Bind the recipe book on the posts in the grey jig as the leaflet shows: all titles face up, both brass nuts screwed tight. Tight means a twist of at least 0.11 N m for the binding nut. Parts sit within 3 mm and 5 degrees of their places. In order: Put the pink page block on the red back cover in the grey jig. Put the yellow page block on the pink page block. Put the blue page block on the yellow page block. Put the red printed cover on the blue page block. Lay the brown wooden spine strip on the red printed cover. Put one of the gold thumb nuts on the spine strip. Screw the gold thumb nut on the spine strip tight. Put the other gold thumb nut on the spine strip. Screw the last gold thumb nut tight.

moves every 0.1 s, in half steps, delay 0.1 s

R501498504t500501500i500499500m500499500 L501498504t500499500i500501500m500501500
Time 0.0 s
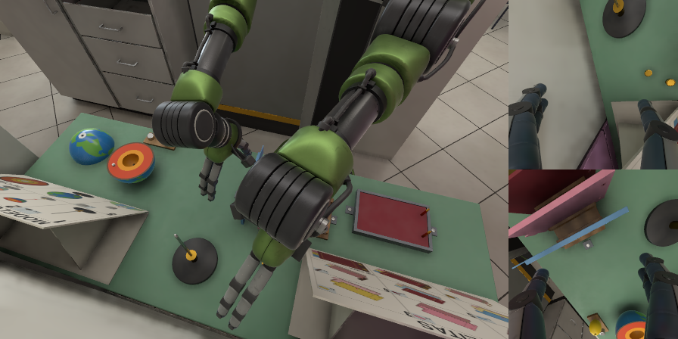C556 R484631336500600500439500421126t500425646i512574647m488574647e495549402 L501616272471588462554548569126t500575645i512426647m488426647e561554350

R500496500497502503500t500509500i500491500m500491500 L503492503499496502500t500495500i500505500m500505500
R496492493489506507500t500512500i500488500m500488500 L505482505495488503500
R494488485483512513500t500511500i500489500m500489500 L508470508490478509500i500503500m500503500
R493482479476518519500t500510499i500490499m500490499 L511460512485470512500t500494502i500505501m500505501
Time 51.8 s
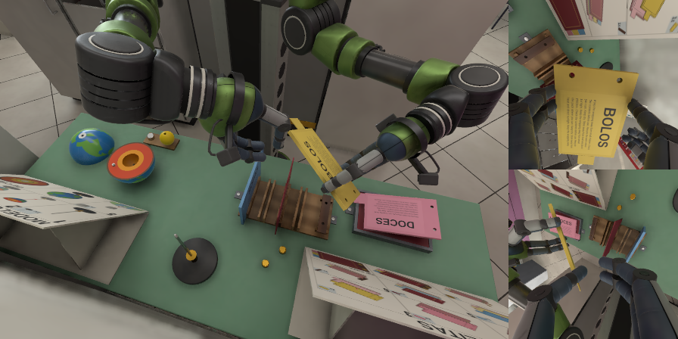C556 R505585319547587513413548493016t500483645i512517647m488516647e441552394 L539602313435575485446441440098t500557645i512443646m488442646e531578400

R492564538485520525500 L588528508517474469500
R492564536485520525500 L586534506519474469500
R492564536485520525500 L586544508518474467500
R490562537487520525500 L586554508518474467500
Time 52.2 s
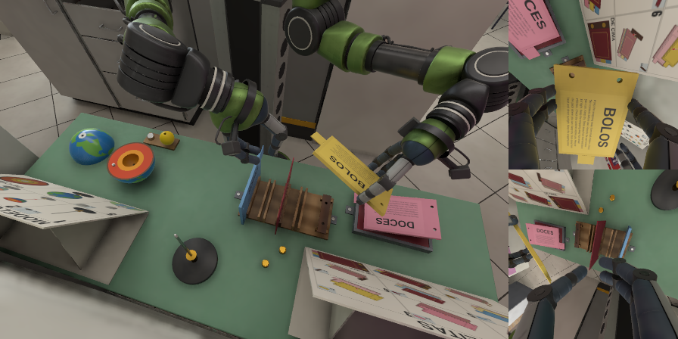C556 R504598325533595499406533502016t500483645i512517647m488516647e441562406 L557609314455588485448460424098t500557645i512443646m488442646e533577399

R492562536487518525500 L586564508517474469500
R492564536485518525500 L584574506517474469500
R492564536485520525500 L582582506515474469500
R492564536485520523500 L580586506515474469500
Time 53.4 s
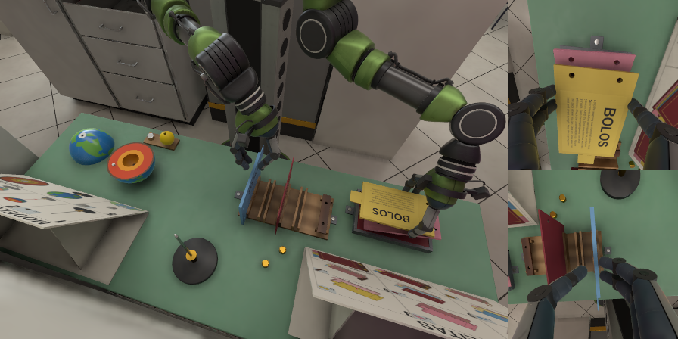C556 R499626339494597476404501527016t500483645i512517647m488516647e440573431 L594644317499600500472499404098t500557645i512443646m488442646e538576394

L502500504500498498500
hold
hold
hold
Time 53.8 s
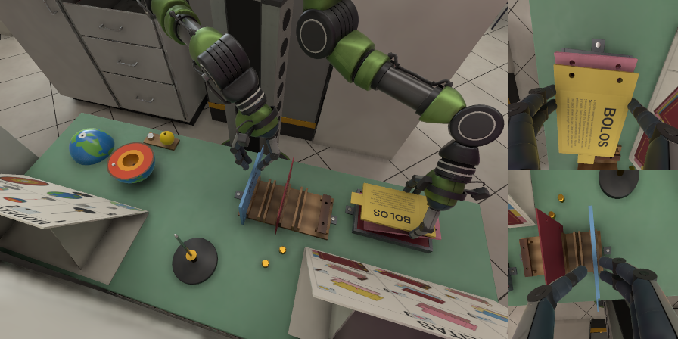C556 R499627339493597475404500527016t500483645i512517647m488516647e440574432 L595645317500600500473500404098t500557645i512443646m488442646e539576394

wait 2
R498486496502496496500 L498486502
R496470490506492492500 L494470502498502502500
R493452482507488486500 L478448501496506508500
R493438478511486481500 L458430500493512514500
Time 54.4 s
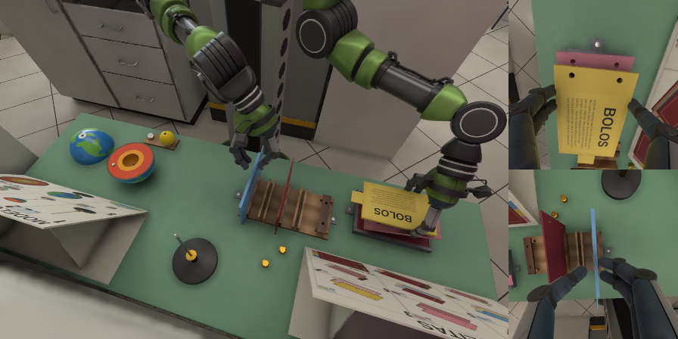C556 R499624338497597477403503525016t500483645i512517647m488516647e440573431 L594642317500600499473499404098t500557645i512443646m488442646e538576394

R491432474511484479500 L438418499489518523500
R491430474513482479500 L424416500485524529500
R491430474511482477500 L418416498484526533500
R491430474513482477500 L416416498484526533500
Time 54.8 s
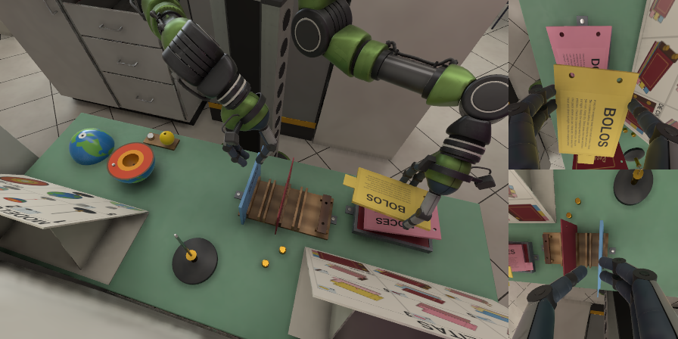C556 R498613334511598484402513516016t500483645i512517647m488516647e440571425 L583629316486599493463488408098t500557645i512443646m488442646e536577396

R493430472513482477500 L414420498484526533500
R495430472513482479500 L414428498484526535500
R497432472513482479500 L412436498484526535500
R499434470511482477500 L414442498484526535500
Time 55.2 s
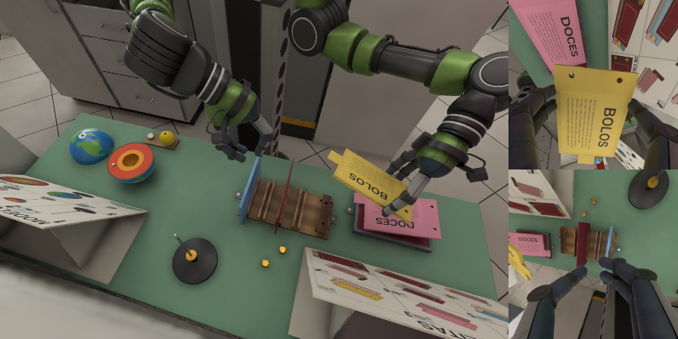C556 R497602329524597492403524507016t500483645i512517647m488516647e439567415 L569617315469594488454474415098t500557645i512443646m488442646e534577398

R503436470511484477500 L412450498484526535500
R507436470511484477500 L414458496484526535500
R512438467513482479500 L414466496484526533500
R516438467513482479500 L414470496484526533500
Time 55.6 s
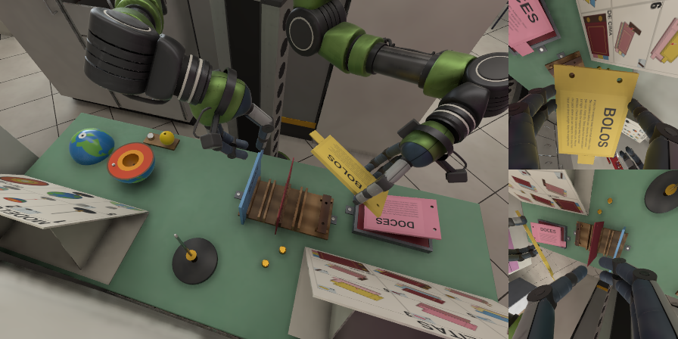C556 R498589323538592503408538499016t500483645i512517647m488516647e439561405 L552607314446583485448454428098t500557645i512443646m488442646e533577398

R520440465513482477500 L414472496484526533500
R520442467511484477500 L414474496484526533500
R523456475509484480500 L420476498483524531500
R525470485509486484500 L426478500485522529500
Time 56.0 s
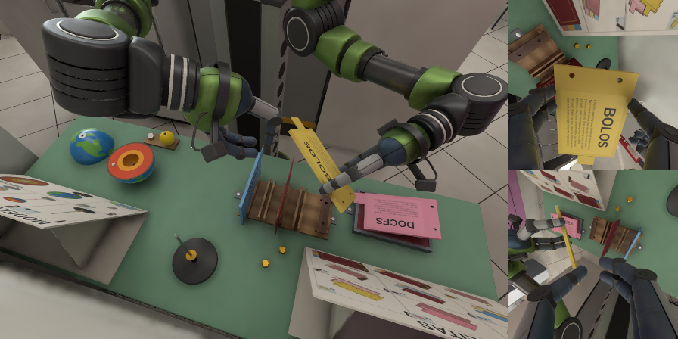C556 R503579316549586515414550492016t500483645i512517647m488516647e440551392 L536602312429570488448437442098t500557645i512443646m488442646e532577398

R522490497 L438482499489518525500
R516502507 L452484500491514520500
R511508512500500498500 L466488502493510514500
R506506510 L476492503494506510500
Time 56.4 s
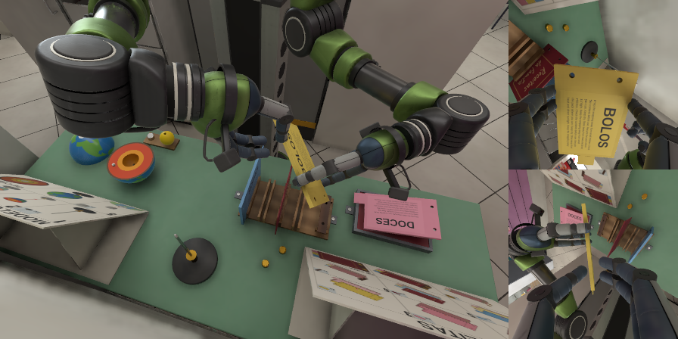C556 R506577315553582521417555490016t500483645i512517647m488516647e442544386 L525599312419558492452426452098t500557645i512443646m488442646e531577397

R502502506 L486494503
hold
hold
hold
hold
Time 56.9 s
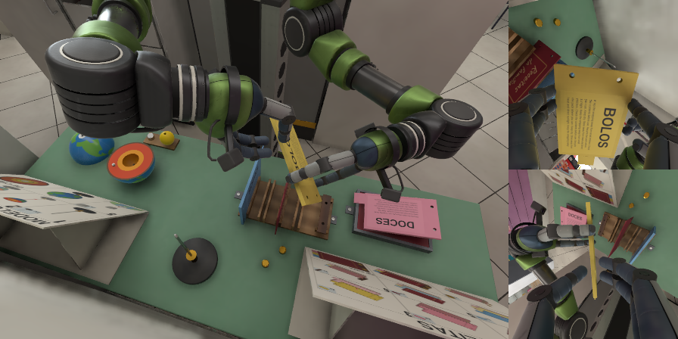C556 R507578316553582521418556490016t500483645i512517647m488516647e442545387 L523598312417555492454424454098t500557645i512443646m488442646e531577397

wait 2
R504506510
R511514516
R517526523
R521532527502502500500
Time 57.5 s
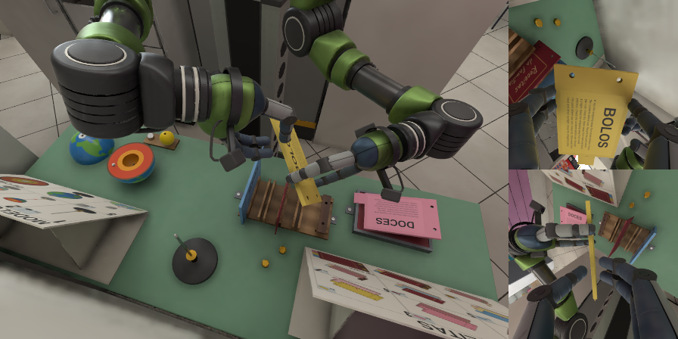C556 R508579316553582520418556490016t500483645i512517647m488516647e442545388 L523598312417555492454424454098t500557645i512443646m488442646e531577397

R519528525
R513518517
R504508510
hold
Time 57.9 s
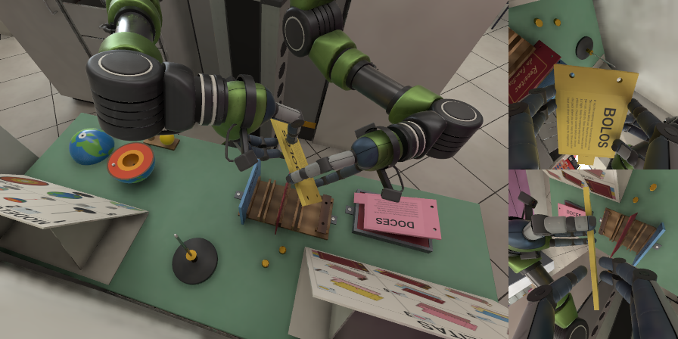C556 R511584320553582521418556491016t500483645i512517647m488516647e443548391 L523598312417555492454424454098t500557645i512443646m488442646e531577397

hold
Rt500503500i500496500m500495500
Rt500504500i500495500
R500498504t500504500i500495500m500494500
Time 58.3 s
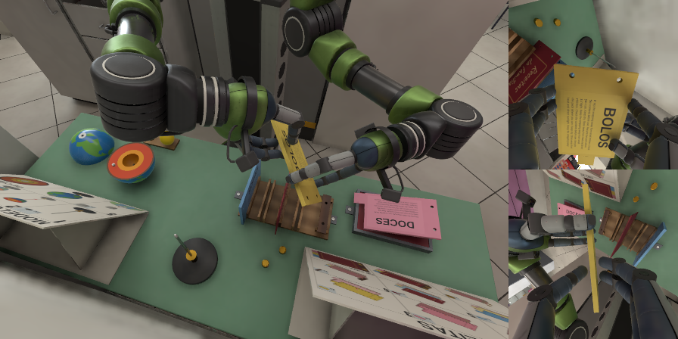C556 R511585320553582521418556491014t500484645i512515647m488515647e443548391 L523598312417555492454424454098t500557645i512443646m488442646e531577397

Rt500504501i500495500m500494500
Rt500504500i500495500m500494500
Rt500505500i500495500m500494500
Rt500501500i500494500m500499500
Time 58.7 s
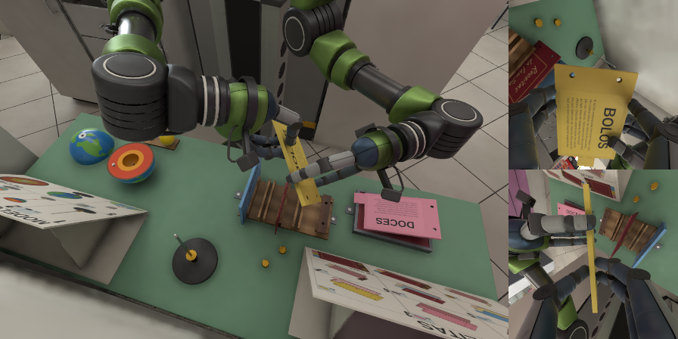C556 R512585320553582521418556491005t500488646i512510647m488510647e443548391 L523598312417555492454424454098t500557645i512443646m488442646e531577397

Rt500506497i500496498m500495497
Rt500514493i500490495m500488494
Rt500522488i500484491m500482491
Rt500523488i500483491m500481491
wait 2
Lt500486501i500511501m500511501
Lt500499500i500500501m500500501
Lt500501500i500498500m500498500
Lt500503500i500497500m500497500
Lt500504500i500497500m500497500
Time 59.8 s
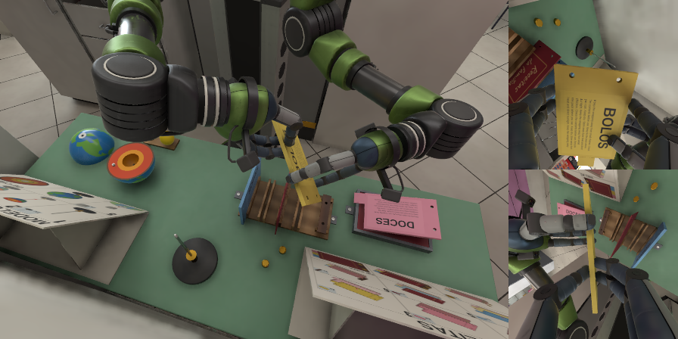C556 R512585320553582521417556491001t500490645i512508646m488508647e443548391 L523598312417555492454424454100t500558645i512441646m488441646e531577397

Lt500508500i500493500m500493500
Lt500509500i500492500m500493500
hold
R498498504 Li500498500
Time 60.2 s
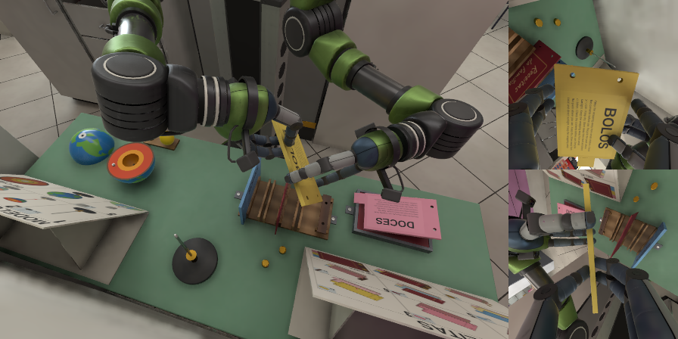C556 R512585320553582521417556491001t500490645i512508646m488508647e443548391 L523598312417555492454424454115t500566645i512434646m488434646e531577397

hold
L506494504
L518486505
L538478506500498496500
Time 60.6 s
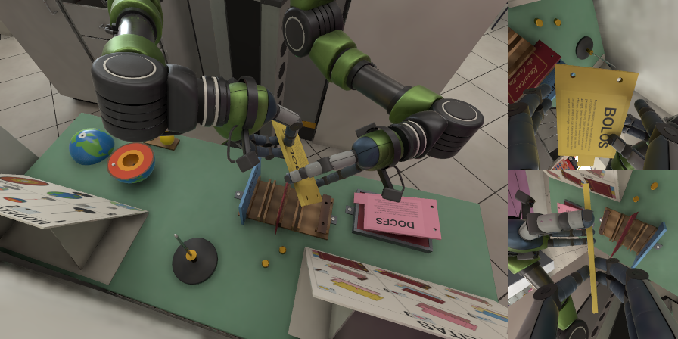C556 R512585320553582521418556491001t500490645i512508646m488508647e443548391 L524598312417555492454424454121t500570645i512432646m488432646e531577397

L562474507502496492500
L576482508505488484500
L579498510509482474500
L575514510510476467500
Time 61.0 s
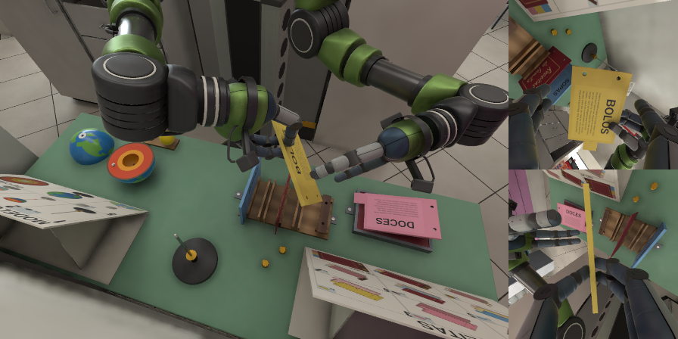C556 R512585320553582521418556491001t500490645i512508646m488508647e443548391 L535595312421560490451428451121t500570645i512432646m488432646e534577395

L571522511510474465500
L569526511510474463500
L568528509510474463500
L568532509510474463500
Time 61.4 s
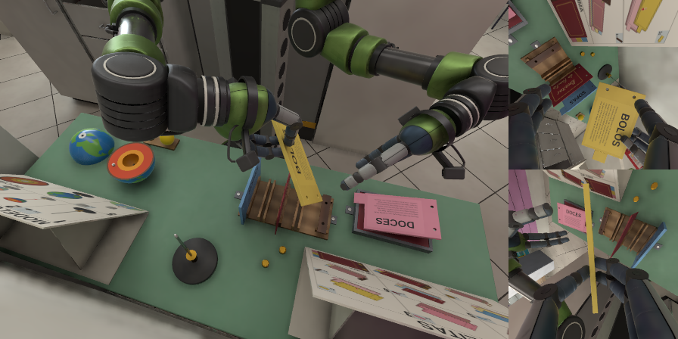C556 R512585320553582521418556491001t500490645i512508646m488508647e443548391 L548599314438576483446443438121t500570645i512432646m488432646e534577397

L568534509510474463500
L568538509512474463500
L568542509512474463500
L568548507510474463500
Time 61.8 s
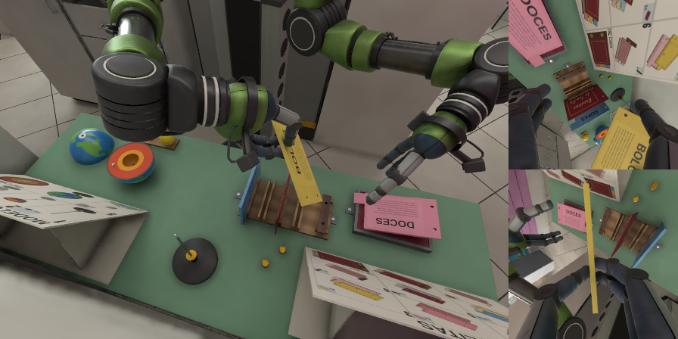C556 R512585320553582521418556491001t500490645i512508646m488508647e443548391 L559605314456588481446457428121t500570645i512432646m488432646e534577399

L568552507510474463500
L568560509510474463500
L568564509510472463500
L568570509510472463500
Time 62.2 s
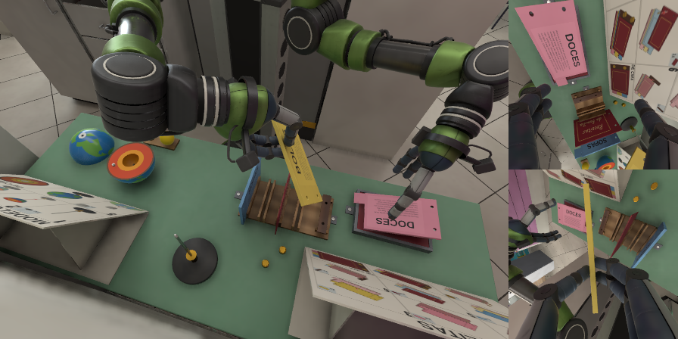C556 R512585320553582521418556491001t500490645i512508646m488508647e443548391 L574617315482597482452476416121t500570645i512432646m488432646e532578400

L568570507510474461500
L564570505510476463500
L560566505510476465500
L552556505509478470500
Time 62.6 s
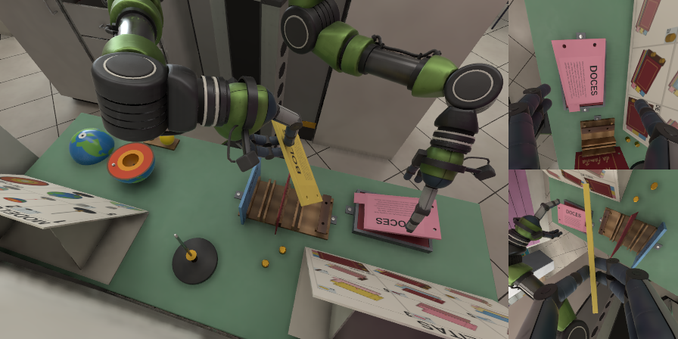C556 R512585320553582521417556491001t500490645i512508646m488508647e443548391 L587629316505599488463491408121t500570645i512432646m488432646e531578401

L542546506507482476500
L530534505503488482500
Rt500521489i500482491m500481490 L520524503501492488500
L512512503502496492500
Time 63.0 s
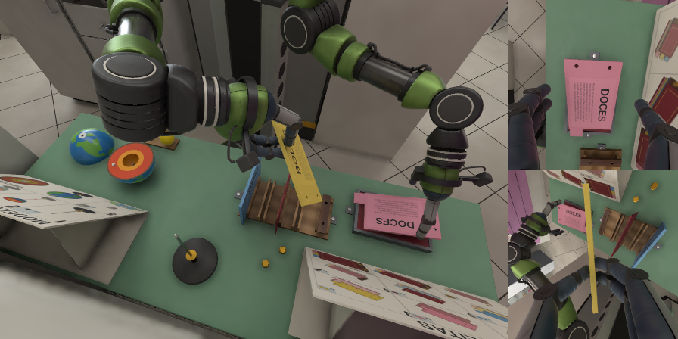C556 R512585320553582521417556491001t500490645i512508646m488508647e443548391 L595637317520598493472499404121t500570645i512432646m488432646e530578401

hold
L500500502500498498500
hold
hold
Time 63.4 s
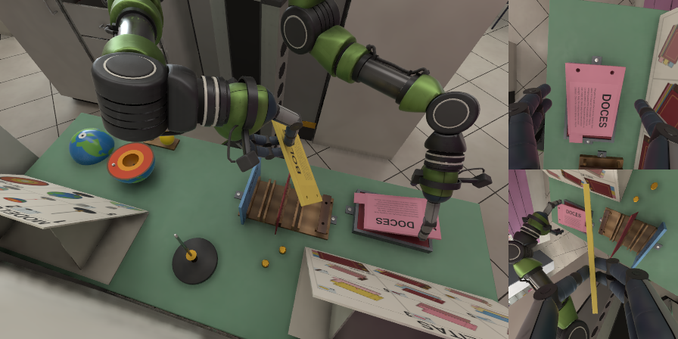C556 R512585320553582521417556491001t500490645i512508646m488508647e443548391 L596639317523597494473501404121t500570645i512432646m488432646e530578401

hold
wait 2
L502510502t500498500i500501500m500501500
L506524502498498498500
L508540500
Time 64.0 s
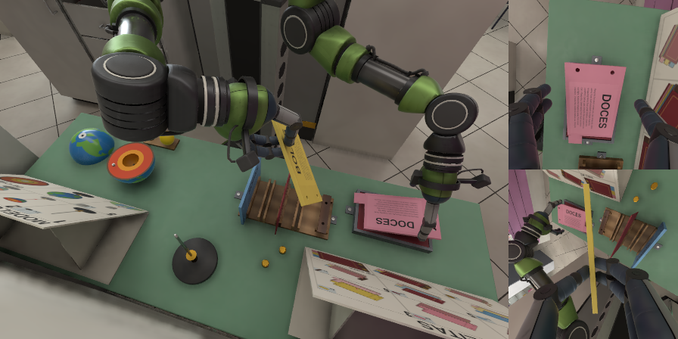C556 R512585320553582521418556491001t500490645i512508646m488508647e443548391 L596639317523597494473501404120t500569645i512432646m488432646e530578401

L510548500498496496500
L508542500
L506528500498498498500
hold
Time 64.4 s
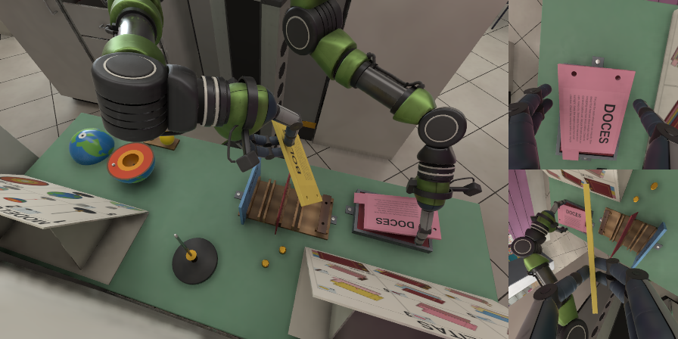C556 R512585320553582521417556491001t500490645i512508646m488508647e443548391 L598648316524597494475500403117t500568645i512433646m488433646e532578400

L500504502
hold
Lt500494500i500505500m500505500
hold
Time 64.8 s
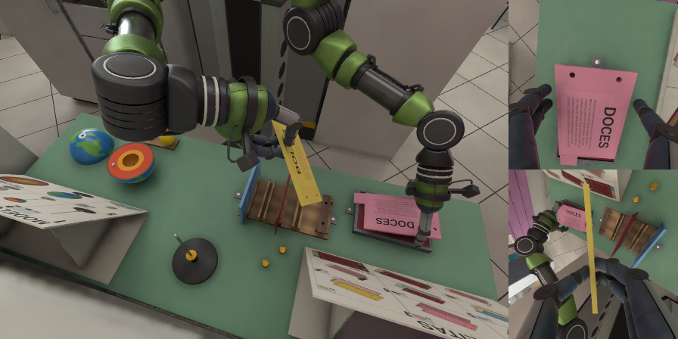C556 R512585320553582521418556491001t500490645i512508646m488508647e443548391 L598649316524597494476500403117t500568645i512433646m488433646e532577399

Lt500494500i500505500m500505500
Lt500494500i500505500m500505500
Lt500494500i500505500m500505500
Lt500494500i500505500m500505500
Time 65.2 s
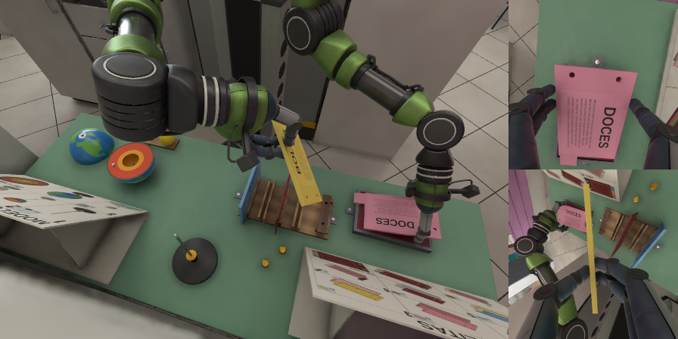C556 R512585320553582521417556491001t500490645i512508646m488508647e443548391 L598649316524597493475500403103t500560645i512440646m488440646e532577399

Lt500498500i500501500m500501500
Lt500489501i500508501m500508501
Lt500478501i500516502m500516502
Lt500471500i500522502m500522502
Li500522501
Lt500472499i500523501m500524501
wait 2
L498494504500500504500
L498488504502502508500
L496482504505504514500
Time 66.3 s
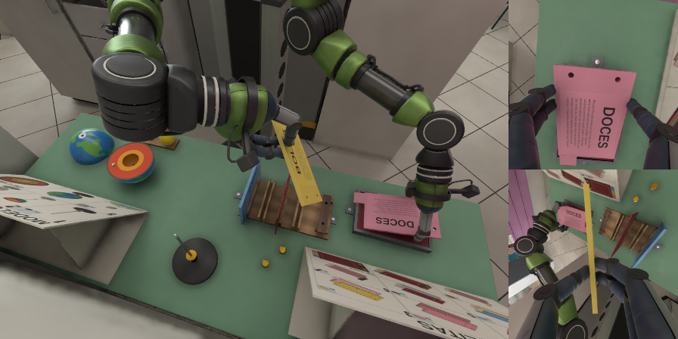C556 R512585320553582521417556491001t500490645i512508646m488508647e443548391 L598649316524597494476500403098t500556645i512441647m488441647e532577399

L492480504505504518500
L488480505505504520500
L482482505505502522500
L480486505507500522500
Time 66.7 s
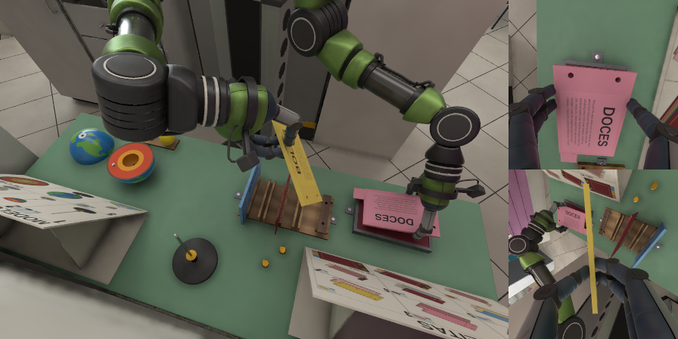C556 R512585320553582521417556491001t500490645i512508646m488508647e443548391 L597646316515599496473500404098t500556645i512441647m488441647e534577397

L482490505507500520500
L486492505505500516500
L490494504
L492496504500500506500
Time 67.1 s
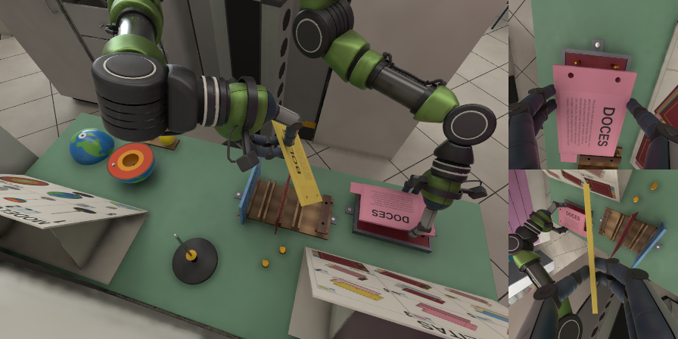C556 R512585320553582521418556491001t500490645i512508646m488508647e443548391 L594645317503600500473500404098t500556645i512441647m488441647e537576395

L496498504
hold
hold
Rt500520490i500481490m500482491
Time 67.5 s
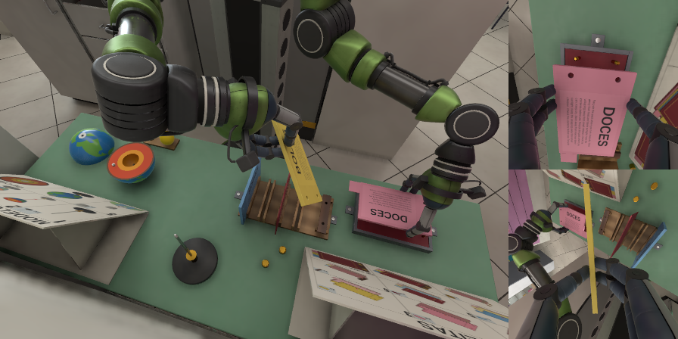C556 R512585320553582521417556491001t500490645i512508646m488508647e443548391 L593645317500600500473500404098t500556645i512441647m488441647e537576395

hold
hold
L510498500502500502500
L520500495502502504500
L526500493
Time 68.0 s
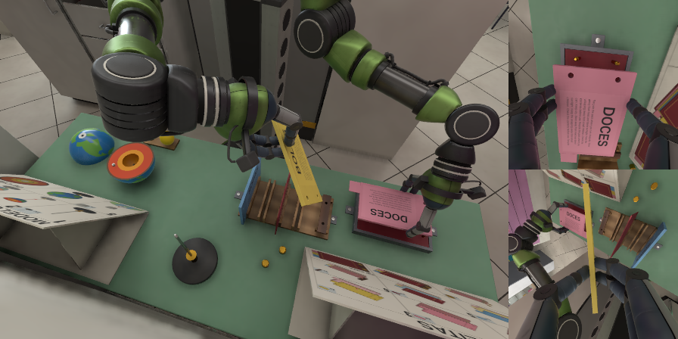C556 R512585320553582521418556491001t500490645i512508646m488508647e443548391 L593645317500600500473500404098t500556645i512441647m488441647e538576395

L522502495
L514502497500500502500
L506502500
L500504502
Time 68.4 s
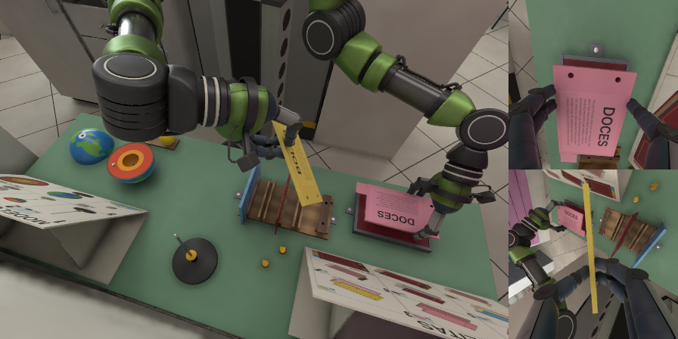C556 R512585320553582521417556491001t500490645i512508646m488508647e443548391 L597646316498600501472500404098t500556645i512441647m488441647e542575391

L498504502
L498506502
L500508502
L500512502
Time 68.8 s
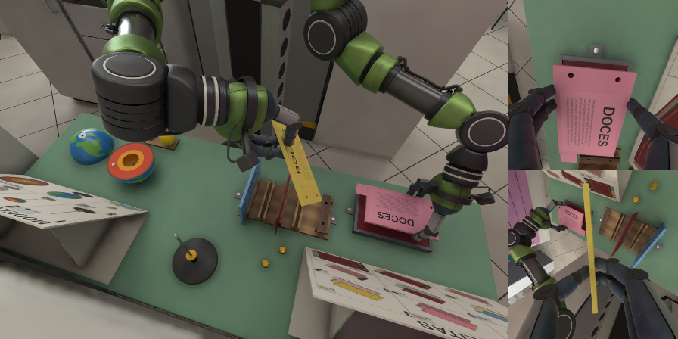C556 R512585320553582521418556491001t500490645i512508646m488508647e443549391 L597647315498600501472500404098t500556645i512441647m488441647e542575391

L500516502
L498518502
L498520504
L498522504
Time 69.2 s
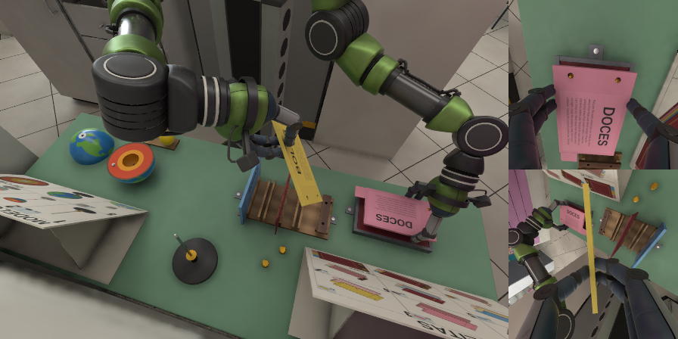C556 R512585320553582521417556491001t500490645i512508646m488508647e443548391 L598650315498600501472500404098t500556645i512441647m488441647e543575390

L500522504
L500514502
L500508502
hold
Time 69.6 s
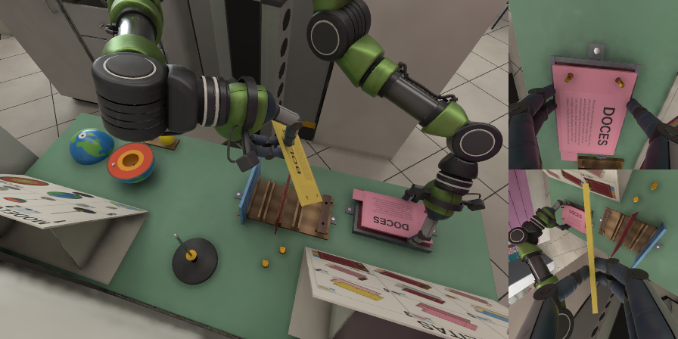C556 R512585320553582521417556491001t500490645i512508646m488508647e443548391 L597654315498600501472500404098t500556645i512441647m488441647e544574390

hold
hold
Lt500479500i500518501m500518501
Lt500493501i500506501m500506501
Lt500501500i500499500m500499500
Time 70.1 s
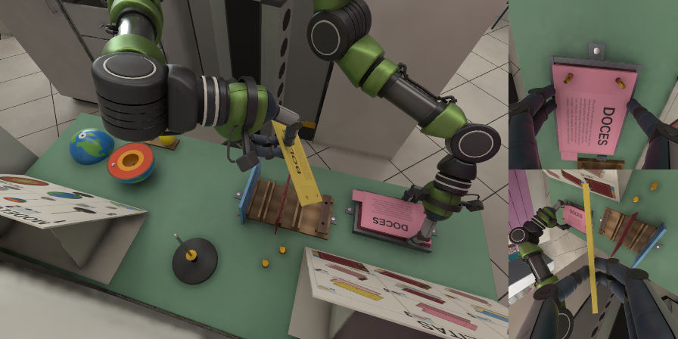C556 R512585320553582521417556491001t500490645i512508646m488508647e443548391 L597655315498600501472500404098t500556645i512441647m488441647e544574389

Lt500502500i500498500m500498500
Lt500503500i500497500m500497500
Lt500504500i500496500m500496500
Lt500511500i500492500m500491500
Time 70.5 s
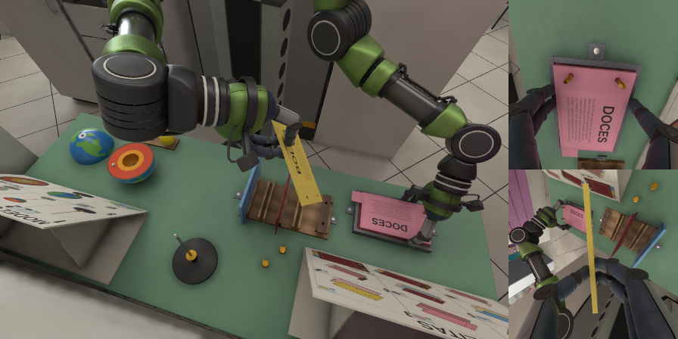C556 R512585320553582521417556491001t500490645i512508646m488508647e443548391 L598655315498600501472500404104t500559645i512438646m488438647e544574389

Lt500509500i500495500m500495500
Lt500506500m500498500
hold
L498496502
L498478504
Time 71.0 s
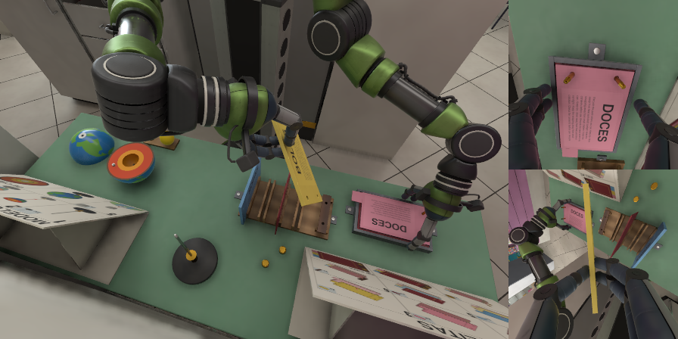C556 R512585320553582521418556491001t500490645i512508646m488508647e443548391 L598655315498600501472500404119t500569645i512432646m488433647e544574389

L496456504
L484430503496506506500
L466414502493510512500m500499500
L448412500489516521500
